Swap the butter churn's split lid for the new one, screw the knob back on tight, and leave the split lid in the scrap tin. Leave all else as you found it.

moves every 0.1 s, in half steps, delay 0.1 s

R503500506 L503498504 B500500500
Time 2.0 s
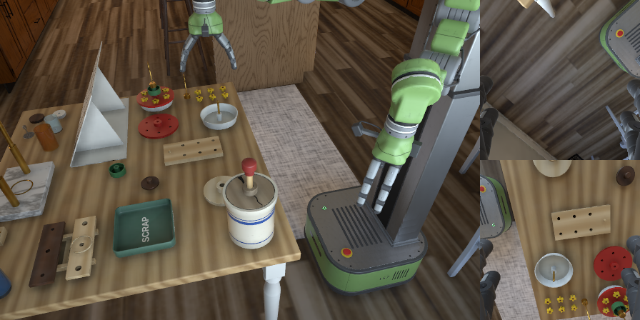C541 R473619496497600497401496490126t518426647i518574647m482574647r482426647e542577535 L574648397495600498554504584126t518574647i518426647m482426647r482574647e617612462

R505500503 L503498504
Le488516478
Re499492480 Le486520476
hold
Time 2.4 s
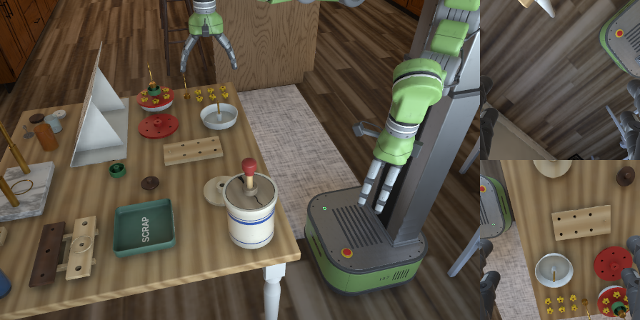C541 R473619496497600497401496490126t518426647i518574647m482574647r482426647e542577535 L574648396495600498554504584126t518574647i518426647m482426647r482574647e617612461

hold
hold
hold
hold
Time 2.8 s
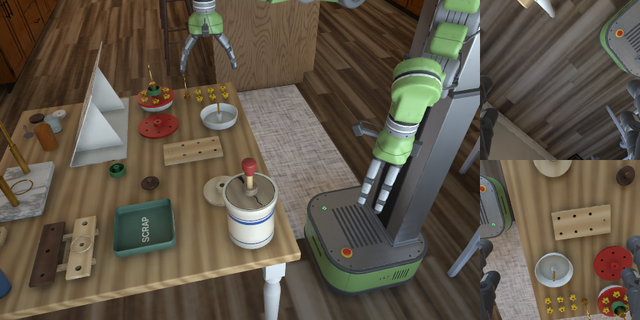C541 R473619496497600497401496490126t518426647i518574647m482574647r482426647e542577535 L574648397495600498554504584126t518574647i518426647m482426647r482574647e617613461

hold
B503501506
B508504518
B515507533
B521509546
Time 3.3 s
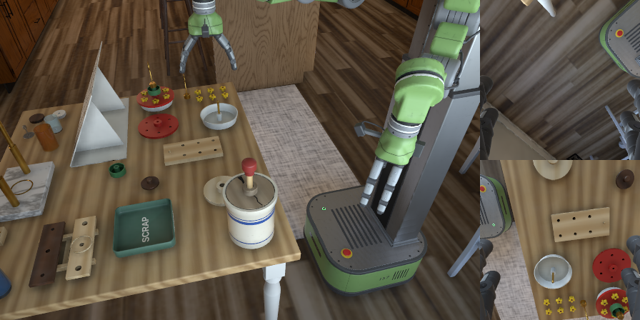C541 R473619493497600496401496488126t518426647i518574647m482574647r482426647e540577533 L575647395495600498552505585126t518574647i518426647m482426647r482574647e617613460

B527511558
B531515568
B533517574
B533518576
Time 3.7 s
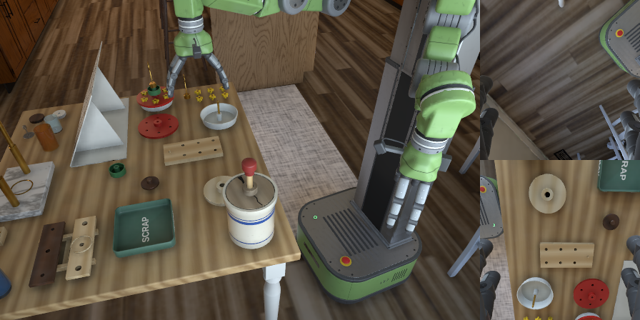C541 R468620461498600496404497473126t518426647i518574647m482574647r482426647e531577511 L585648381496600497538504592126t518574647i518426647m482426647r482574647e617614451

B533517575
R502500510 B531516570
B528513562
B524511552
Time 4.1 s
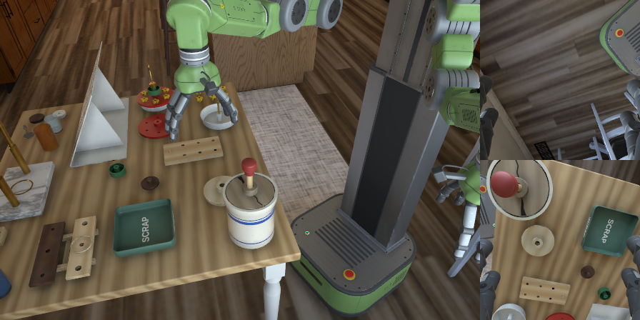C541 R475619417498600495412496452126t518426647i518574647m482574647r482426647e524576479 L606647365495600496517504598126t518574647i518426647m482426647r482574647e620614439

B519509539
B512507525
R504498501 B505503511
hold
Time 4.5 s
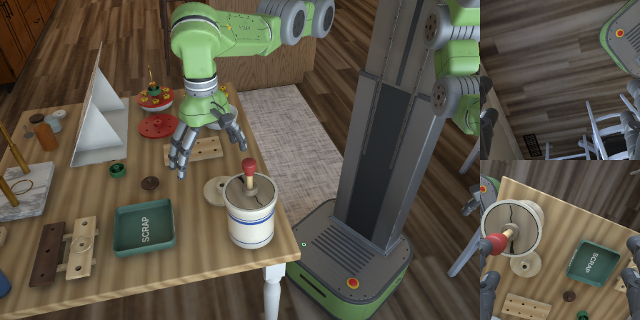C541 R480620392499600496419497442126t518426647i518574647m482574647r482426647e522576459 L617648357496600496505504600126t518574647i518426647m482426647r482574647e623614432

hold
hold
hold
hold
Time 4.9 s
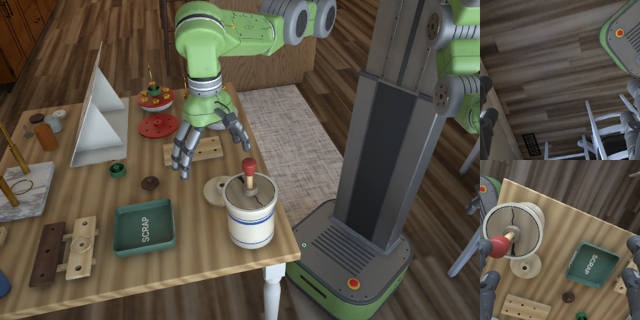C541 R481619394499600495419496442126t518426647i518574647m482574647r482426647e522576459 L618647358496600496505505600126t518574647i518426647m482426647r482574647e623614432

hold
hold
hold
hold
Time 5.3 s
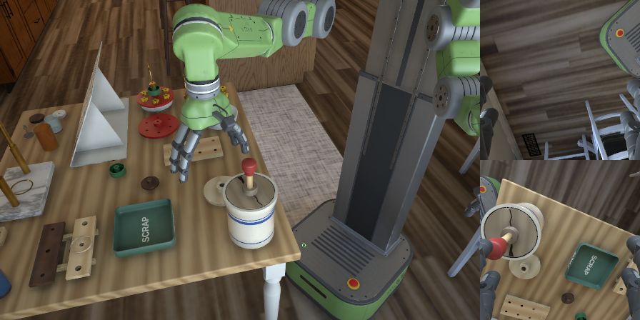C541 R481620392499600496419497442126t518426647i518574647m482574647r482426647e522576459 L618648357496600496505504600126t518574647i518426647m482426647r482574647e623614432

hold
R492500514499478504500t500505500i500495500m500495500r500505500e498502498 L474494490500524498500t500494500i500506500m500506500r500494500e495492485
R486504525500454510500t500511500i500489500m500489500r500511500e505506519 L447492475498550498500t500489500i500511500m500511500r500489500
R478506536501434516500t500512500i500489500m500489500r500511500 L422488463497574496500t500488500i500512500m500512500r500488500
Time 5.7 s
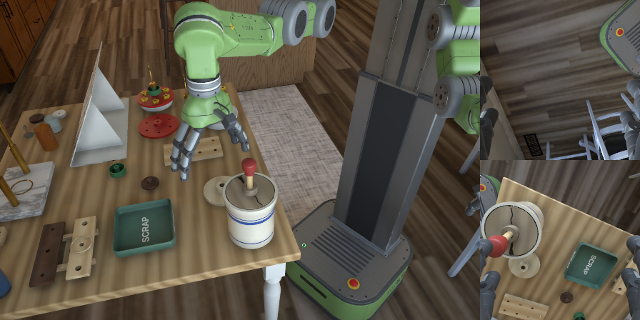C541 R481619393498600495423495437126t518427647i518573647m482573647r482427647e522577459 L616648357496600496511504599126t518573647i518427647m482427647r482573647e623613431

R475506543503422520500t500510499i500489499m500489499r500511499 L410486459497588496500t500491500i500511500m500511500r500489500
R474504547506414521500t500507500i500489500m500489500r500511500 L403482456497596496500t500493500i500511500m500511500r500489500
R472506550508410523500t500505500i500489500m500489500r500511500 L401480454498598498500t500495500i500511500m500511500r500489500
R470506550512408524500t500505500i500488500m500488500r500512500 L399480455496598499500t500495500i500511500m500511500r500489500
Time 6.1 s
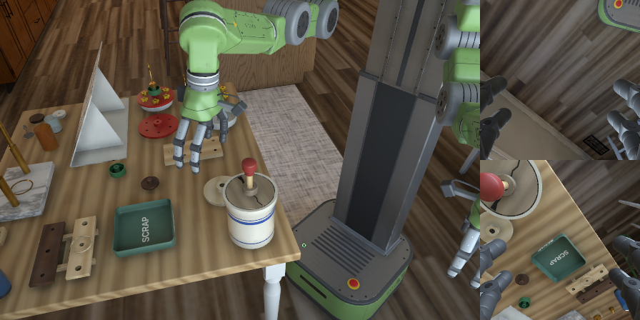C541 R476621400489599493460489409104t518440647i518560647m482560647r482440647e525580467 L601646349497600497559504581104t518560647i518440647m482440647r482560647e618612419

R472506550514410524500t500506500i500489500m500489500r500511500 L399482455496598499500t500494500i500511500m500511500r500489500
R474506549518412523500t500507500i500489500m500489500r500511500 L402482462495598497500t500493500i500511500m500511500r500489500
R472506548521412525500t500508500i500488500m500488500r500512500 L402482473498598498500t500492500i500511500m500511500r500489500
R472506548523412526500t500509500i500488500m500488500r500512500 L405482492498598498500t500491500i500512500m500512500r500488500
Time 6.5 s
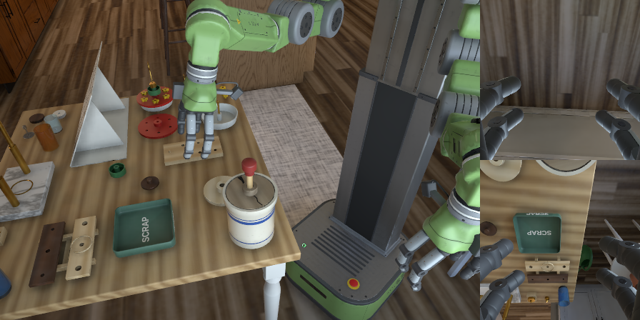C541 R470622410477597490526496404084t518447647i518546647m482546647r482454647e529583476 L579642339498600498598503522084t518553647i518453647m482453647r482547647e607609404

R472508550525414526500t500509500i500490500m500490500r500510500 L409480512496598499500t500491500i500511500m500511500r500489500
R472506552527414528500t500509500i500495500m500495500r500505500 L411480536496598499500t500491500i500505500m500505500r500495500
R472506552529414527500t500509500i500497500m500496500r500503500 L414478554498598498500t500491500i500504500m500504500r500496500
R472506550533416529500t500501500i500498500r500502500e504570522 L416480567498600498500t500497500e469452530
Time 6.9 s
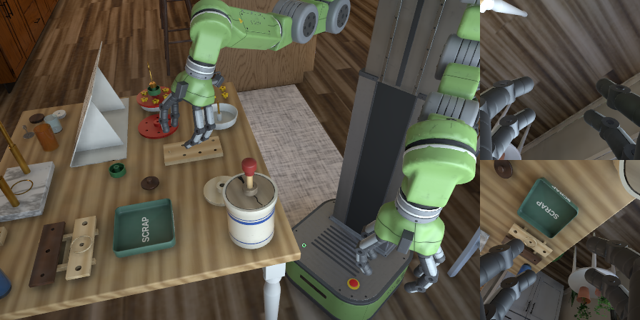C541 R462624420464592488581524446059t518459647i518533647m482533647r482467647e533586485 L557638339498600498583500444059t518542647i518467647m482467647r482533647e597606400

R472508548536418530500t500508499i500485497m500485497r500515497 L415480574500600498500t500492499i500515497m500515497r500485497
R472510550540418530500t500502500i500499500m500499500r500501500 L415482574500600498500t500498500i500501500m500501500r500499500
R472506548542420529500t500505500m500502500 L418480575500598500500t500495500
R474506547542422531500t500503500 L424482578500598500500
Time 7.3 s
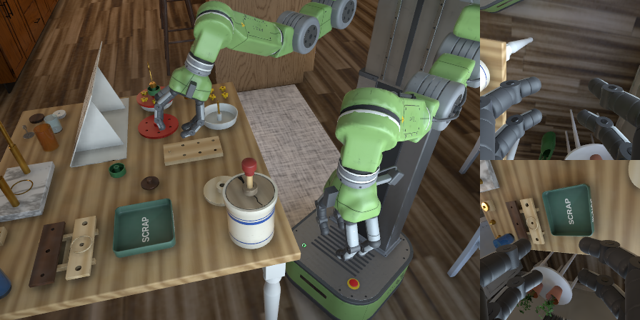C541 R455625431453587485587548509044t518466646i518525646m482525646r482475646e536597492 L538634353499600498524498403043t518534647i518475646m482475646r482525646e590599406

R474506547544424533500 L429482581500598498500
R474506547548426532500e510554521 L432480587500598498500e474456537
R472506548550428532500 L437482592500598500500
R472508548552428531500 L441482594500600500500
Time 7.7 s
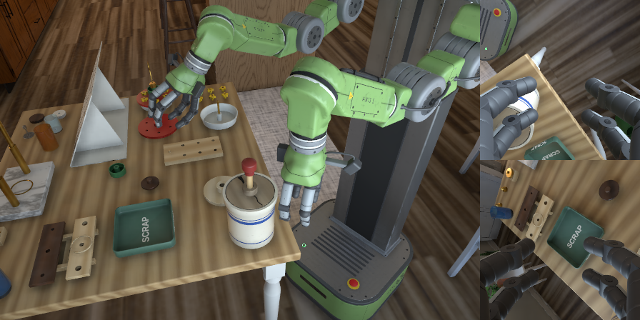C541 R449627440443580484553552567047t518469646i518531647m482531646r482469647e540602498 L522631370500600499454499411047t518532647i518469647m482469647r482531647e583595412

R474508547554430531500 L446482595500598500500
R475506545555436533500 L448482598502598500500
R477504541550442532500 L448482598502598500500
R483504531541454525500 L449482594502596500500
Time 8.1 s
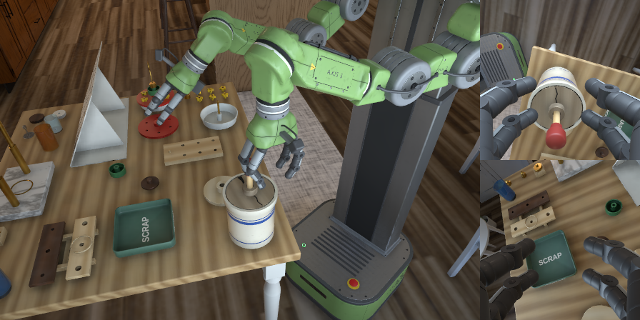C541 R442628450434573482501525597047t518469646i518531647m482531646r482469647e544607504 L510627391500600499407499464047t518532647i518469647m482469647r482531647e577592420

R488502522531468517500 L452484588500588500500
R494502513518484509500 L462486572500572500500
L474490551502552500500
R504498499 L488494526502528500500
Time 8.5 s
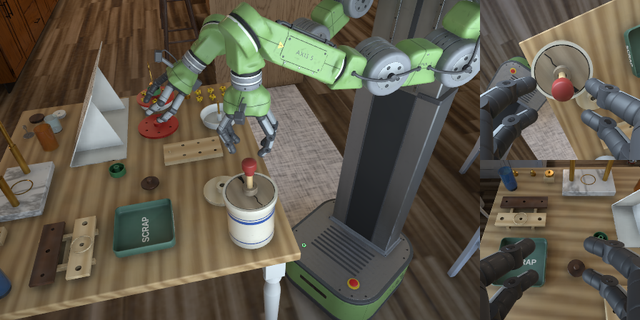C541 R439629455429568481475501597047t518469646i518531647m482531646r482469647e546608507 L500624407500600499402500522047t518532647i518469647m482469647r482531647e569590427

hold
L504498499500500502500
hold
L504498499
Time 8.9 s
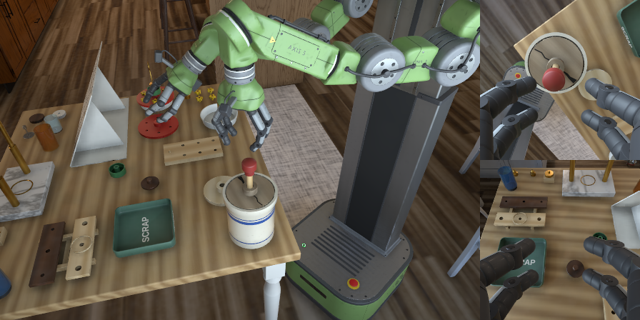C541 R439629455429568481475500597047t518469646i518531647m482531646r482469647e547608507 L497624412500600500408501539047t518532647i518469647m482469647r482531647e568589428

hold
hold
L504498499
R504496499 L506496499
hold
